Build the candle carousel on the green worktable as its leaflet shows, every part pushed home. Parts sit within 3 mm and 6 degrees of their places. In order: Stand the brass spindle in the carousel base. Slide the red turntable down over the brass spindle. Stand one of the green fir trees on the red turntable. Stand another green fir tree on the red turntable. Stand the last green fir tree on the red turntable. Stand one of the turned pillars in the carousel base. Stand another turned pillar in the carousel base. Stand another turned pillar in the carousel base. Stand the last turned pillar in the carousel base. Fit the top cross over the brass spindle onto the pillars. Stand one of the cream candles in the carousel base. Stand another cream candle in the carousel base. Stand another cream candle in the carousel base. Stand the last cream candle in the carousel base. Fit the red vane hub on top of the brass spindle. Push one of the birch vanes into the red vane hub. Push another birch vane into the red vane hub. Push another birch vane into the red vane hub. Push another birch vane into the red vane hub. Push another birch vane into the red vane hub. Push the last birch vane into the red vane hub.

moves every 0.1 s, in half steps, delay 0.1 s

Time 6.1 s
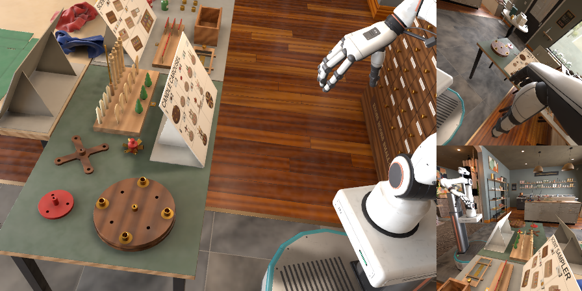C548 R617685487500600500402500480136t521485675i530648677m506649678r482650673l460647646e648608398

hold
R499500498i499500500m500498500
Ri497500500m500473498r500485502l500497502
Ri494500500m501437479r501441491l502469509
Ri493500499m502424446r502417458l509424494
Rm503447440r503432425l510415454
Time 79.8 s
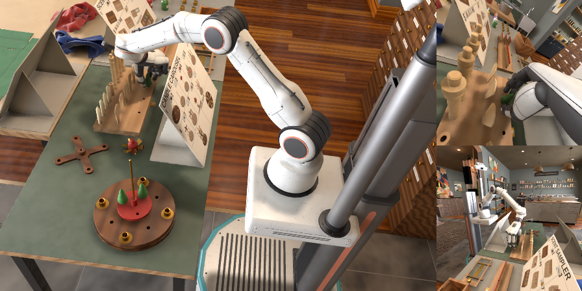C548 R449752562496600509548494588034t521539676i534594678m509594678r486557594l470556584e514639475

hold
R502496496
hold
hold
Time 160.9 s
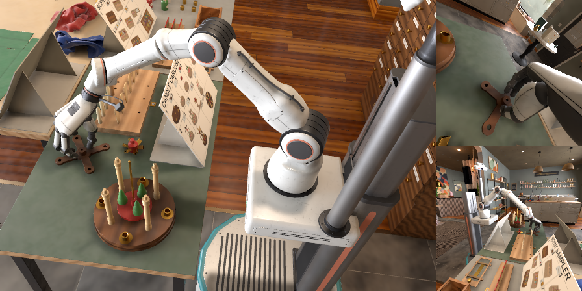C548 R403758470499600500422499437038t521534677i532594677m507594676r486557593l469556585e507640462

Rt500501500i501502501
Rm501502501
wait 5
Rt499504501i498497500m498497501
Rt500507500i498495499m498494498
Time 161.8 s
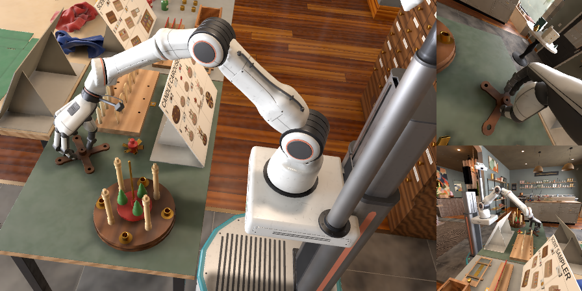C548 R403758470499600500423499437040t521536677i533597678m509597678r486557593l469556585e507640462

Rt500508500i499495499
Rt501509499i499494499m499494498
Rt501509499m499494498
Rt501509499i499495499m499495498
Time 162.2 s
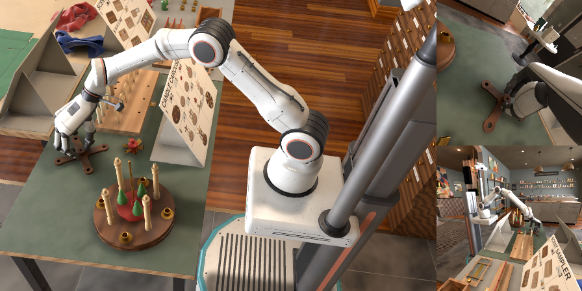C548 R403758470499600500423499437023t522545677i531590677m507590676r486557593l469556585e507640462

Rt501510498i500495499m499495498
Rt501511498m499495499
Rt500511498
Rt499511497i500494498m500495498
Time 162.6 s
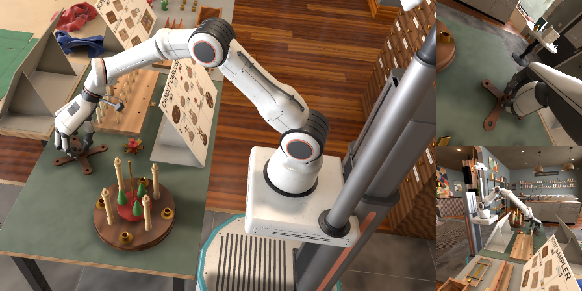C548 R403758470499600500422499437016t522549677i532590677m505585675r486557593l469556585e507640462

Rt499511497m500494497
R502498499t499511497i499494498
R502496499m500496498
R503490500
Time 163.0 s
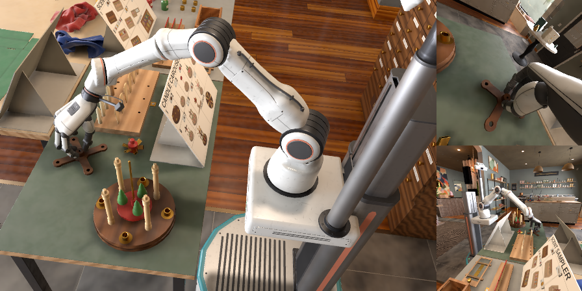C548 R403758470499600500422499437015t521550677i532590677m505583674r486557593l469556585e507640462

R503480500
R503464500
R502456499
R500468500
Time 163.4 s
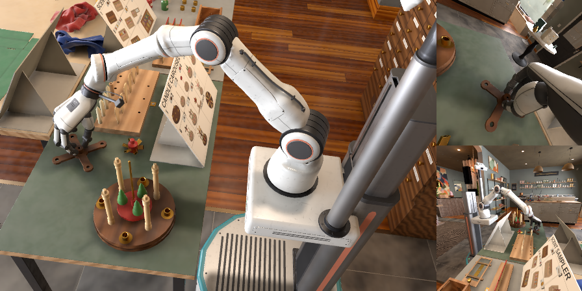C548 R403755470499600500423499437015t521550677i532590677m505583674r486557593l469556585e508638462

hold
hold
hold
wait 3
R502476499
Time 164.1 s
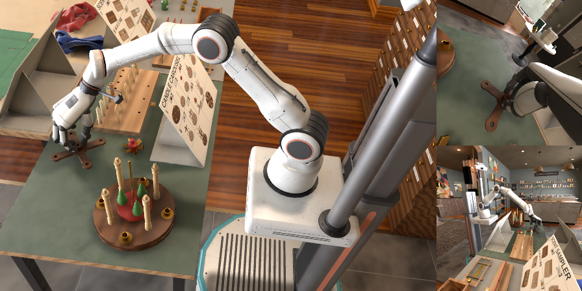C548 R403751470499600500422499437015t521550677i532590677m505583674r486557593l469556585e509637461

R503452498
R507430493
R514422482
R526416464499498498500
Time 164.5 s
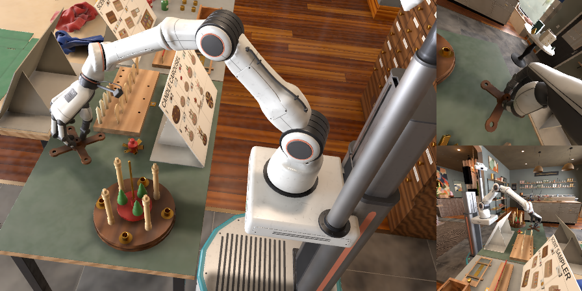C548 R403744469499600500422499437015t521550677i532590677m505583674r486557593l469556585e512633460

R539416448
R546418437
R550422432499500496500
R551424434499498496500
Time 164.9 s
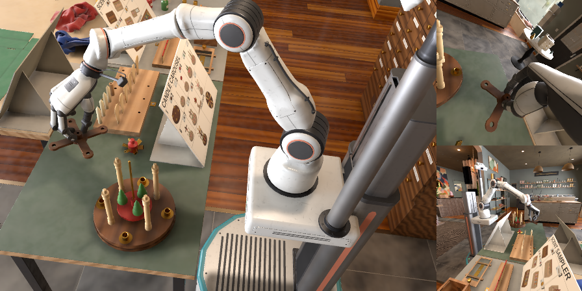C548 R411725459499600500423499436015t521550677i532590677m505583674r486557593l469556585e523621453

R551424434498498497500
R553426433496498498500
R554428432
R558430434
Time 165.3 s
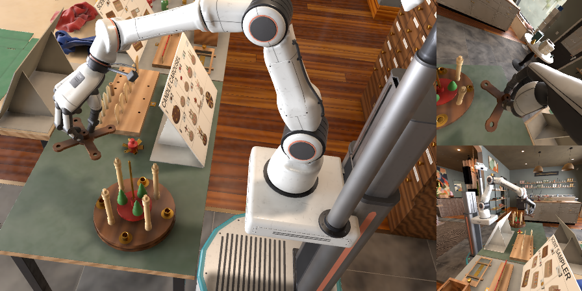C548 R422709444500600499423499436015t521550677i532590677m505583674r486557593l469556585e537610445

R560432433497500500500
R564434432497498500500
R568438434497498500500
R575442437499496498500
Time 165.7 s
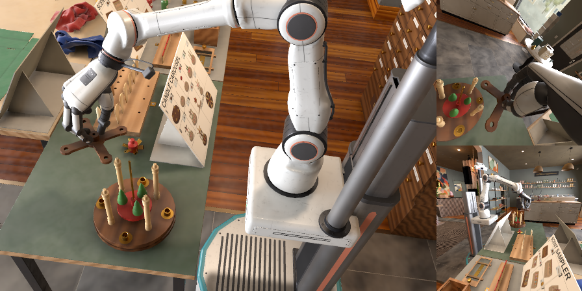C548 R434694430499600498424498436015t521550677i532590677m505583674r486557593l469556585e554604438

R582450439502494499500
R583468443503492498500
R578488451503490498500
R552516470502492499500
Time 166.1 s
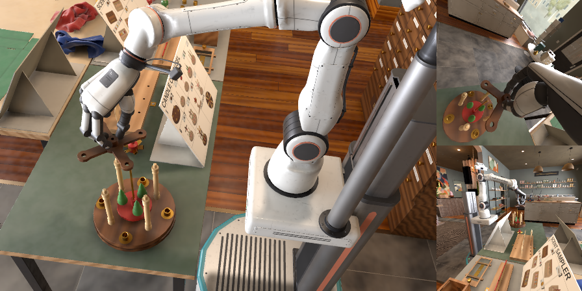C548 R451684417498600500426498433015t521550677i532590677m505583674r486557593l469556585e574602435

R526534489500496497500
R507528500
R501510502
hold
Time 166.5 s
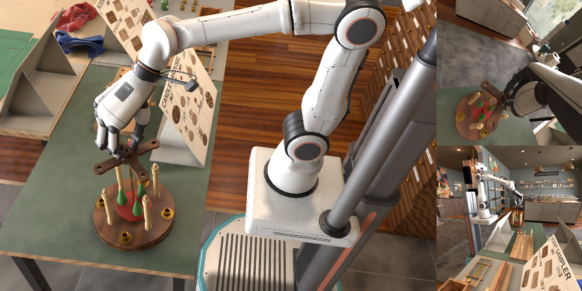C548 R458689413498600501428500430015t521550677i532590677m505583674r486557593l469556585e579602434

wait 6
R501500502
hold
hold
hold
R500512503
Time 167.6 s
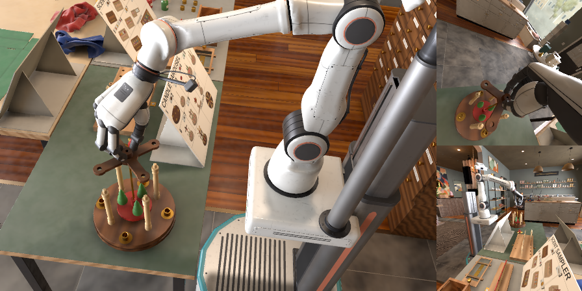C548 R458689413499600501428500430015t521550677i532590677m505583674r486557593l469556585e579602434

R499524506497500500500
R501522504
R501514502
R501512502
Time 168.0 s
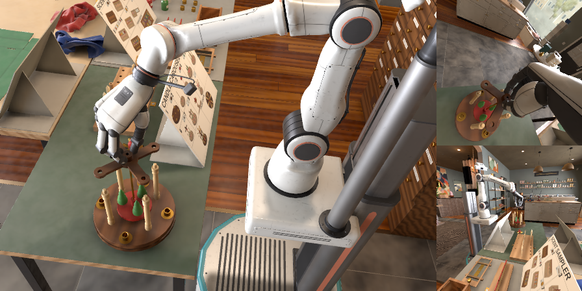C548 R458693413500600500428499430015t521550677i532590677m505583674r486557593l469556585e577602434

R501512502
R504512502
hold
hold
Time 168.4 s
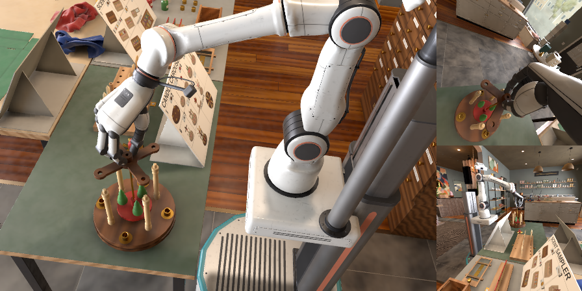C548 R458695413499600499428499430014t520551677i532590677m505583673r486557593l469556585e577602435

R501508502t501509498
R501506502
R501500502i499496499
R501490502
R501482502
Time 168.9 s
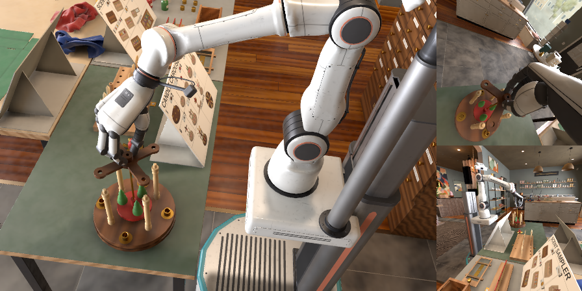C548 R458694413499600500428499430015t520551677i531591677m505583673r486557593l469556585e577602435

R500476500
R487484502
R472490503
R466496504
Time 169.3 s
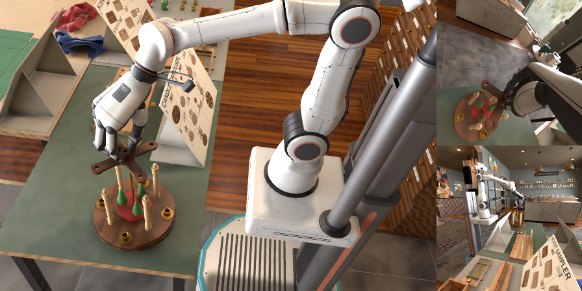C548 R457691413499600500428499430015t520551677i531591677m505583673r486557593l469556585e577602435

R469494505
R482496503
R497498502
hold
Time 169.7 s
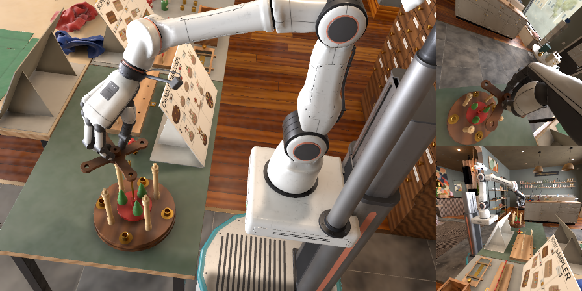C548 R451690414500600500428500430015t520551677i531591677m505583673r486557593l469556585e570602435

hold
hold
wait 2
R516500498500500497500
R530500498501500494500
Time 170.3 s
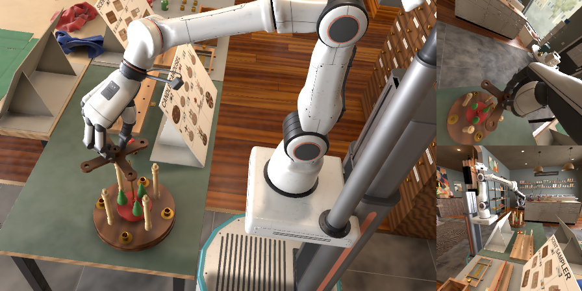C548 R451690414499600500428499430015t520551677i531591677m505583673r486557593l469556585e570602435

R535500497501500492500
R529502499501500492500
R517510500
R507516500
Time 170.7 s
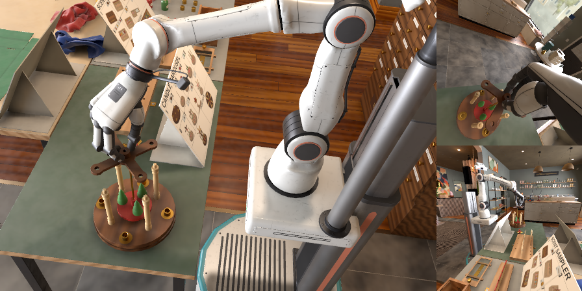C548 R457691413504600501428504430015t520551677i531591677m505583673r486557593l469556585e574602435

R501516502
R501512502
R501510502
R501512502
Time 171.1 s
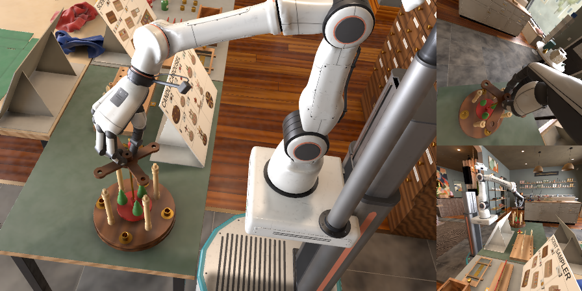C548 R458694413505600501428504430015t520551677i531591677m505583673r486557593l469556585e573602435

hold
hold
hold
R503514500
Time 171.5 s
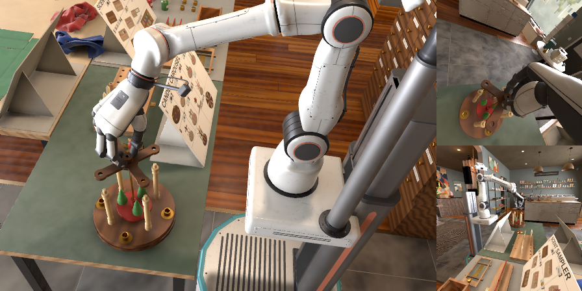C548 R458696413505600501429504430015t520551677i531591677m505583673r486557593l469556585e573602435

R502530499
R502538499
R501536502500498500500
R501534502
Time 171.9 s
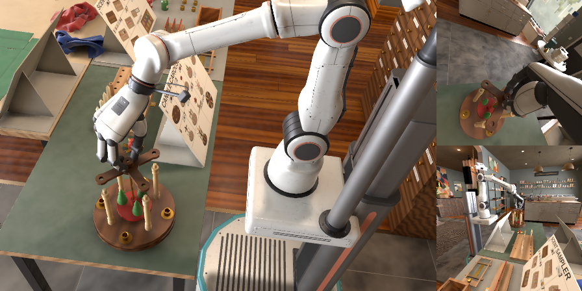C548 R458701413505600501428504430015t520551677i531591677m505583673r486557593l469556585e571602435

R501532502500500500500
R503520500
hold
hold
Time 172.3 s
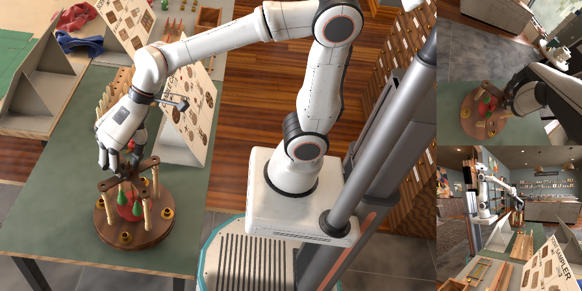C548 R458708413506600501429505430015t520551677i531591677m505583673r486557593l469556585e568602435

hold
hold
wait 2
R501502502
R503506500500500503500
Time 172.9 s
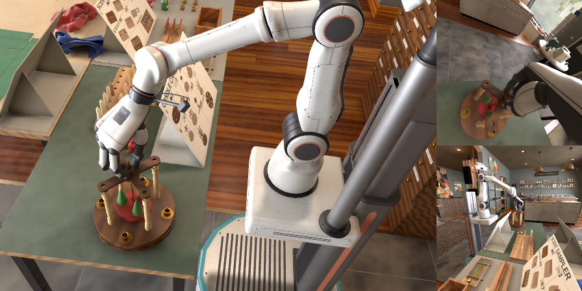C548 R458708413505600501429505430015t520551677i531591677m505583673r486557593l469556585e568602435

R503508500
R503508500
R501510502
R501510502
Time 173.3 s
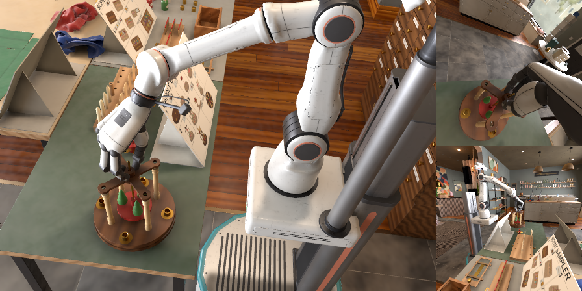C548 R458710413504600501429504430015t520551677i531591677m505583673r486557593l469556585e568602435

R501506502
hold
hold
hold
R501508502
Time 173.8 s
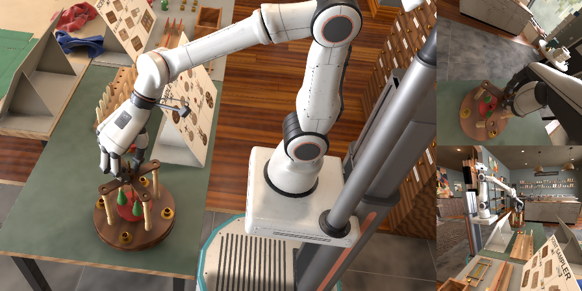C548 R458711413504600501429504430015t520551677i531591677m505583673r486557593l469556585e567602435

R501514502
R503512500
hold
hold
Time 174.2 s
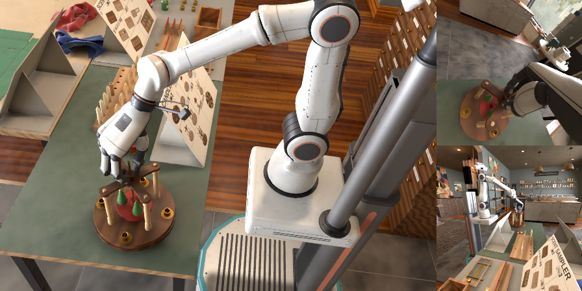C548 R458714413504600501429504430015t520551677i531591677m505583673r486557593l469556585e566602435

hold
R501498502t501507498i499496499m500498499
R501496502t500502500i500499500m500499500
Rt500499500i500501500m500501500
Rt500499500i500501500
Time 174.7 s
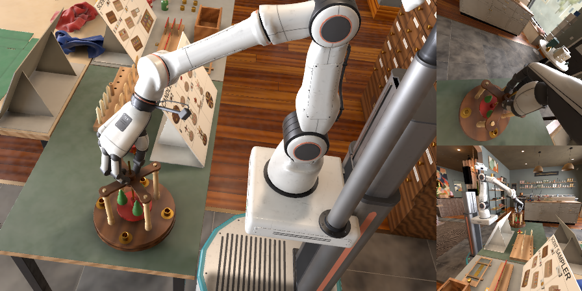C548 R458713413504600501429504430016t520550677i531592678m504583674r486557593l469556585e567602435

Rt500498500i500502500m500502500
R501494502t500498500i500502500m500503500
R501476502t500493500i500506500m500508501
R500454500t501487499i501508500m502512503
